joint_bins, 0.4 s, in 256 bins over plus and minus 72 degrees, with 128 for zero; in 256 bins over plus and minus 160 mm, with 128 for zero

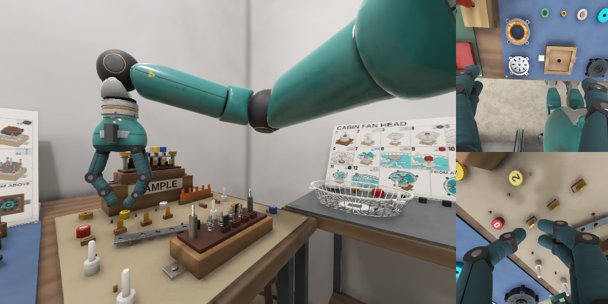R joints 97 57 -54 98 -93 102 7, 527 -156 66, 0 1 -100, -58 -81 -1, 15, tips 0 -16 146, 12 15 147, -12 15 147. L joints 142 90 -84 108 -60 106 -39, 423 285 272, 0 0 -100, 0 -100 0, 126, tips 0 75 145, 12 -74 147, -12 -74 147. Torso joints 389. Base. Head -46 1. Camera 159 -65 158, 70 -72 -2, -72 -70 0

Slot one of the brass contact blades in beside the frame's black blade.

126 127 127 128 126 126 128 14 128 133 126 128 125 127 128 125 127 128 128 128 128 128 128 128 255 128 128 128 128 128 128 128 128 128 128 128 128 128 128 128
